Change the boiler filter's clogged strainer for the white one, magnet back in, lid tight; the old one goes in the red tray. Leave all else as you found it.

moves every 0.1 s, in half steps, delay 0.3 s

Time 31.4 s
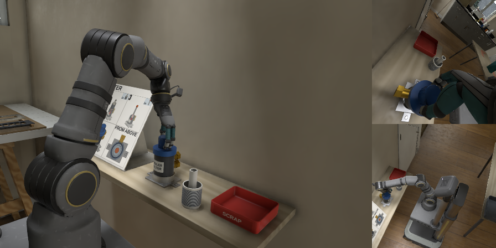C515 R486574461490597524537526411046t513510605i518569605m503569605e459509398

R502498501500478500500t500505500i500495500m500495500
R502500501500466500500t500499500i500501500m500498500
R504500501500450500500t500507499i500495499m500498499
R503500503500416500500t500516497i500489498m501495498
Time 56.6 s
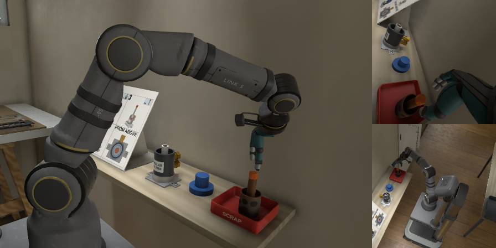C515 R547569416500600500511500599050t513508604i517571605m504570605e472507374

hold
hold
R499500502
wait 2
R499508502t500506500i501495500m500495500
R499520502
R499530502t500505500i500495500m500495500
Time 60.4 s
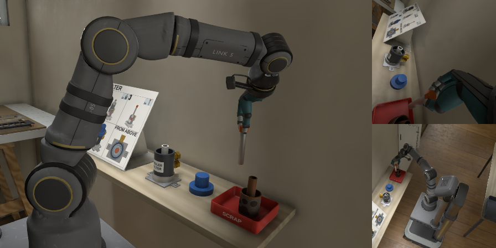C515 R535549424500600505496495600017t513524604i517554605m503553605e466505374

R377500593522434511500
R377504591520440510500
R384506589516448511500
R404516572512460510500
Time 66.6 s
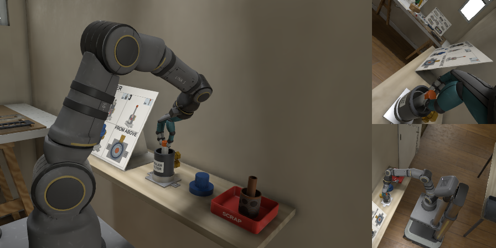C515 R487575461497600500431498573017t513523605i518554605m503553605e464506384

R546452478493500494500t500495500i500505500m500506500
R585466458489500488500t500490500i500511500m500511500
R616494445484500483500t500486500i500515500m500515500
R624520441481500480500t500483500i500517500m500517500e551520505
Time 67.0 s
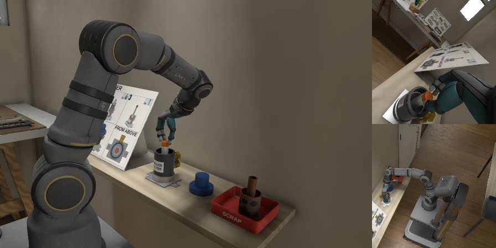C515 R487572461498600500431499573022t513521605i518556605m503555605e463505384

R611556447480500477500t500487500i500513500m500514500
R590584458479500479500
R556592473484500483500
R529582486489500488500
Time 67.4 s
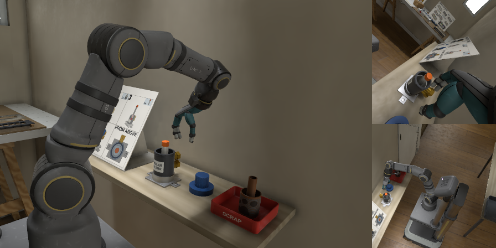C515 R504569453506599492432510572052t513507605i518572605m503571606e468507384

R510552495
hold
hold
R500500500
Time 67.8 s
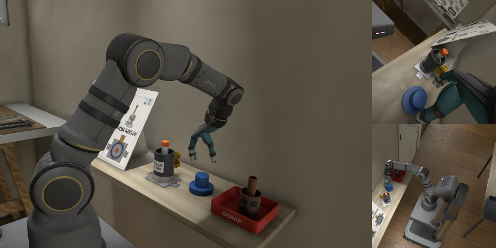C515 R517584447517597481434525570068t513499605i518579605m503580605e475511387

hold
R502502501t500502500i500497500m500498500
R500512500t500504500i500495500m500495500
R500526500i500495500
R501536498t500504500i500495500m500495500
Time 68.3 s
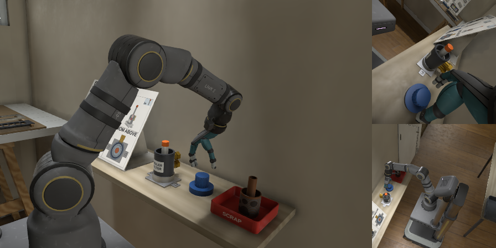C515 R517586447517597481434526570068t513499605i518579605m503580605e475511387

R502540499501500498500t500503500i500495500m500495500
R501540498t500504500i500495500m500495500
R501536498i500495500m500495500
R500528500t500503500i500495500m500495500
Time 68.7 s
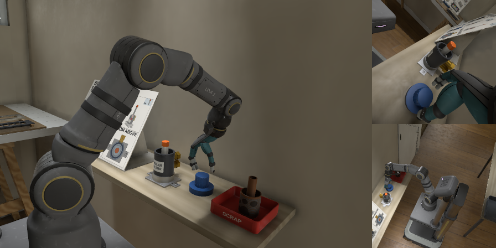C515 R517590447517597481434526570057t513504605i518573605m503574605e477512387

R500520500t500503500i500495500m500495500
Rt500504500i500495500m500495500
Rt500504500i500495500m500495500
Rt500504500i500495500m500494500
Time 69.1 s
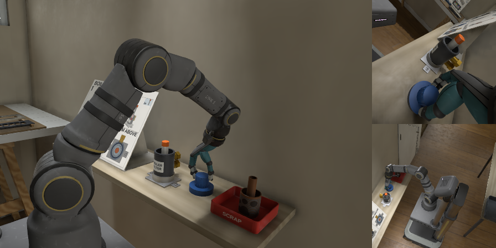C515 R517596447518597481434526570048t513507605i518567605m503568606e478513388

Rt500499500i499500500m500494500
Ri500501500m500497500
Rt500509499i500495499m500498499
Rt501518498i500490498m500497498
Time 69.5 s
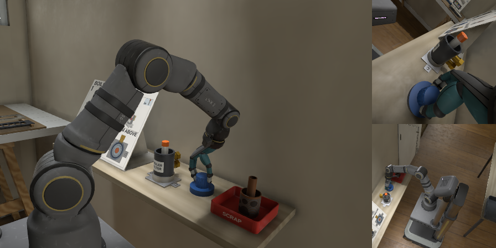C515 R517597447518597481434526570040t513510605i518563605m503562606e478513388

Rt500512499i500493499m500498499
Rt500512499i500492499m500496499
Rt501514498i500491498
Rt501515498i499490498m500495499
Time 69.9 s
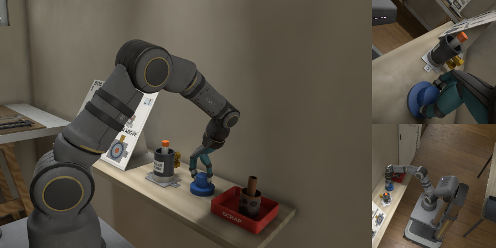C515 R517597447518597481434526570037t513511605i518562605m503561605e478513388

Rt501517497i499488497m501493498
Rt501518497
Ri500487497
R500502500m500493498
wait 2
Rt501519496
Rt502522496i499486497m500492498
Rt502524495i499485497
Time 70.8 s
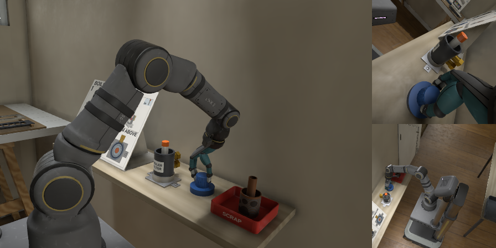C515 R516597447518597481434526570036t513512604i518561605m503560605e478513388

R501488498500494500500i499485496
R501464498500484500500
R498428499500462500500t502523495
R491396502499434502500
R482378505501410502500
R470376510501394504500
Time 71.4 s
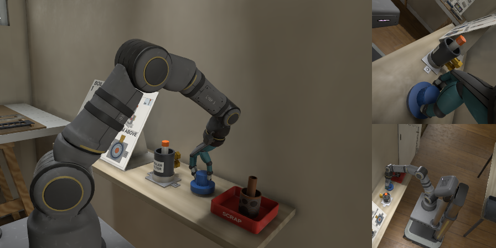C515 R516594447519597482430526567035t513512604i517561605m503560606e478513388

R458386517501388504500
R445402525499384504500
R428422533499384504500
R408440542497384503500
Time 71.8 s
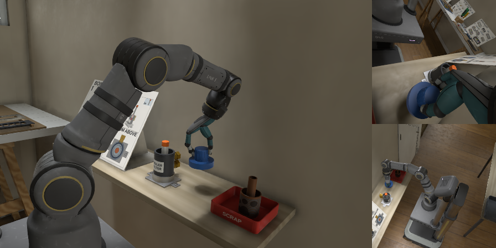C515 R513574448524597495406524523035t513513604i517561605m503560606e477513388

R398470547497392503500
R393504550497404503500
R415536542497428503500
R449558525
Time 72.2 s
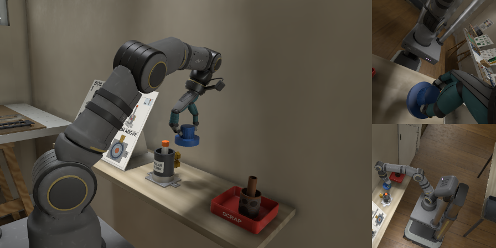C515 R500561454520597510413523457035t513513604i517561605m503560606e476514394

R481554509499484502500
R498534499
R501512498
hold
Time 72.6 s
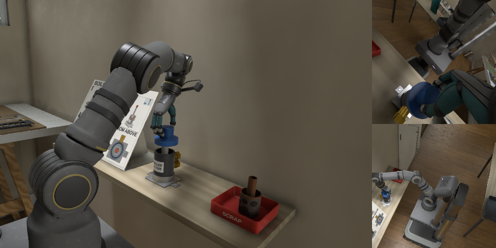C515 R486567461514598515436521426035t513513604i517561605m503560606e473515400

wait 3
R501506498498500501500
R501512498493500502500
R501514498
R500512500
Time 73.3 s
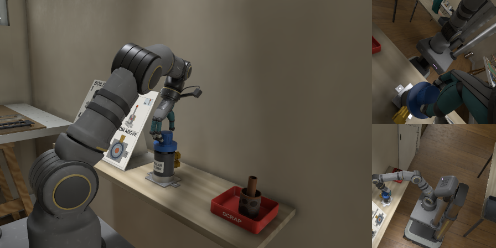C515 R486570461513598516437520425035t513513604i517561605m503560606e473516400

R501510498
R501508498t501523495m501492497
hold
hold
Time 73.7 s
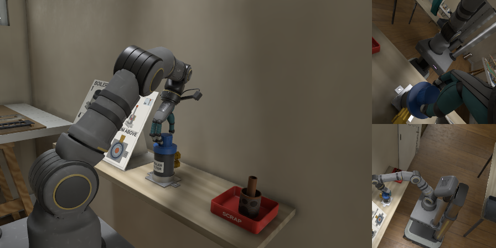C515 R486572461512598513436518425035t513513604i517561605m503560606e474517402

R502500501505518497500
R502500501510538495500
R501502502511564493500
R501502504506586493500
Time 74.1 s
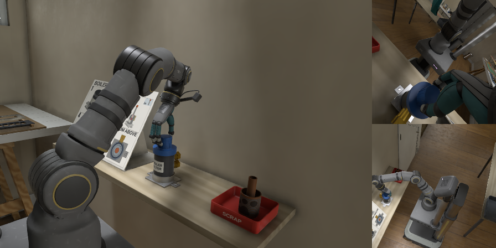C515 R486573461513598513436518425035t513513604i517561605m503560606e474517401

R502500507504610493500
R502500507502628494500
R504500507502640494500
R504502507501644496500
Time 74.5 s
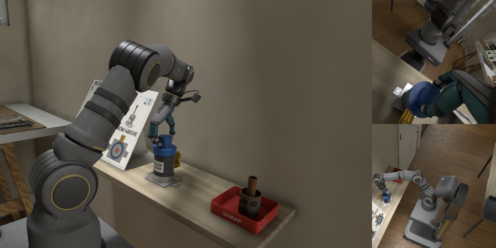C515 R486573461520597512417523449035t512513604i518561605m503561605e472514398

R507500506501646498500
R507500504501646498500
R510500503501646498500
R510500501499644498500
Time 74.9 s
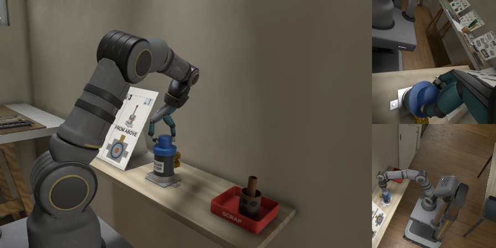C515 R486573461525597494406526522036t512513604i518561605m503561605e468509391

R508500500499644498500
R509500498498644499500
R507500496498646499500
R507500496498646499500
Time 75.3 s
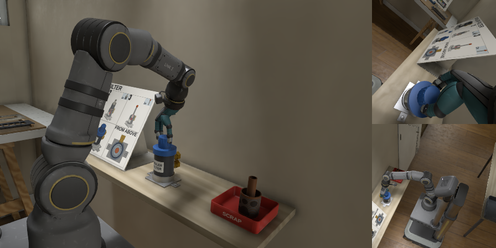C515 R486573462512597477456526586036t512513604i518561605m503561605e458504385

R506500495498644499500t503522495i499483496m501490497
R504500493498644499500
R502500492498644499500
R502500494498646499500
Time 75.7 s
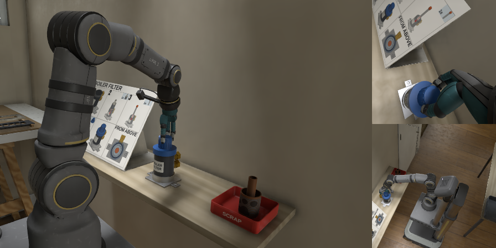C515 R486574462490596476536526589036t512513604i518562605m503561605e451502380

R500500494498646499500
R500500494498646499500
R497500495499644502500t504522495
R495500496499644502500
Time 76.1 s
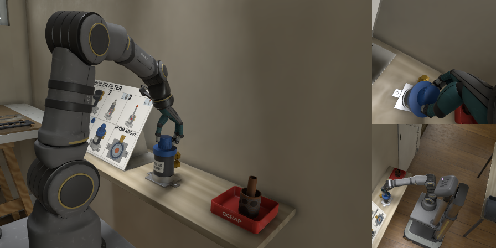C515 R487574461475597495594526521036t512513604i518562605m504561605e451503384

R495500496499644502500
R494500498499636502500
R496500501499596502500
R498500501501552502500
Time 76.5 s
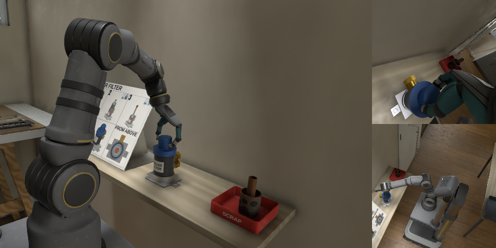C515 R487574461478597514583526451036t512513604i518562605m504561605e455505390

hold
hold
hold
R502500501500500500500
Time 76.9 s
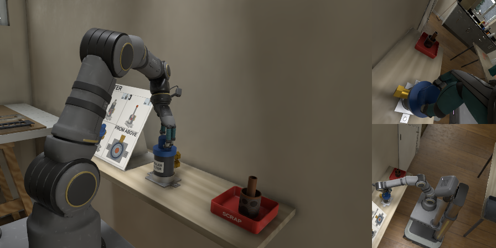C515 R487574460490597523539525411036t512513604i518562605m504561605e459509397

Rt505522495
hold
hold
R501500502504494501500t503519497i499486497m500492498
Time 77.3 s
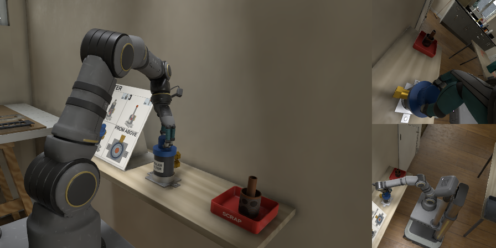C515 R487574460491597523537525410036t512513604i518562605m504561605e459509398

R503500505503486503500t501508499i500494499m500497499
R503500505503474503500t499500500i500501500m500501500
R503500505501460502500t499499500
R503500505502428501500t500498500i500501500m501502500
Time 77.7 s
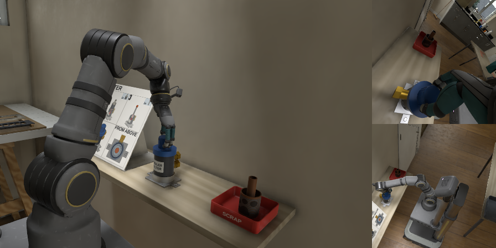C515 R486574460491597523537524411036t514513605i518562605m504561605e459509398

R505500506502394501500t500498500i500501500m501502500
R504500507502370501500t500496500i500504500m500505500
R504500507500362500500t500498500i500504500m500506500
R503500505500360500500t499500500
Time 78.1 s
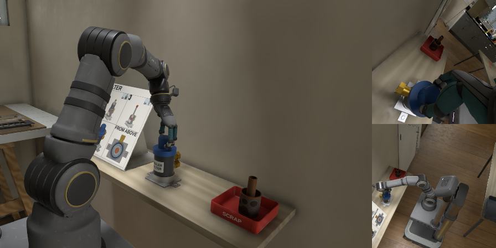C515 R487574461485597521556526421040t513511605i517565605m503563605e458508396

R501498502500360500500i500501500m500501500
R501498502500360500500
R499498504500362500500
R499498504500362500500
